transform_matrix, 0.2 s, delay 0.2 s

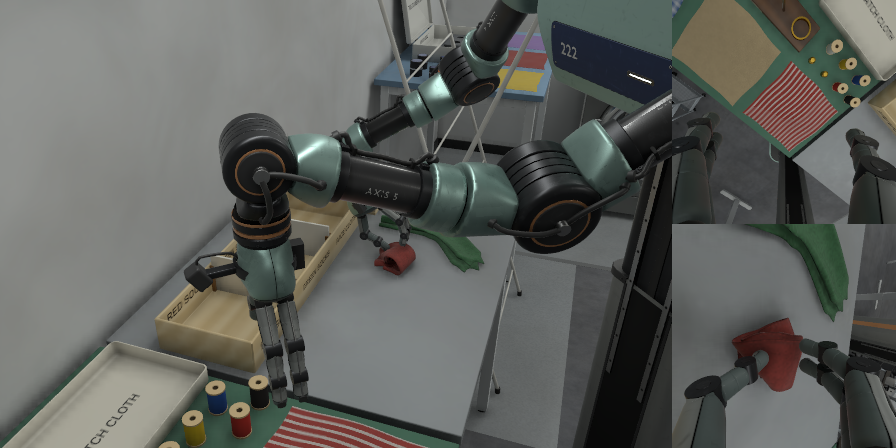R 206 -455 53, -44 36 -82, -62 53 57, 32, tips 0 -25 146, 12 24 147, -12 24 147. L 613 96 312, 0 0 -100, 0 -100 0, 126, tips 0 75 145, 12 -74 147, -12 -74 147. Base. Camera 733 662 800, -29 -82 -50, -94 34 -1
right matrix: -0.646 -0.622 -0.443 0.206 -0.764 0.533 0.364 -0.455 0.010 0.574 -0.819 0.053; gripper: 0.032; thumb: 0.000 -0.025 0.146; index: 0.012 0.024 0.147; middle: -0.012 0.024 0.147
left matrix: 1.000 0.000 -0.003 0.613 0.000 -1.000 0.001 0.096 -0.003 -0.001 -1.000 0.312; gripper: 0.126; thumb: 0.000 0.075 0.145; index: 0.012 -0.074 0.147; middle: -0.012 -0.074 0.147
base: 0.000 0.000 0.000

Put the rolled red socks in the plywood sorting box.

right matrix: -0.646 -0.704 -0.295 0.200 -0.763 0.600 0.240 -0.449 0.008 0.380 -0.925 0.052; gripper: 0.044; thumb: 0.000 -0.032 0.146; index: 0.012 0.031 0.147; middle: -0.012 0.031 0.147
left matrix: 1.000 0.001 -0.001 0.613 0.001 -1.000 0.001 0.096 -0.001 -0.001 -1.000 0.313
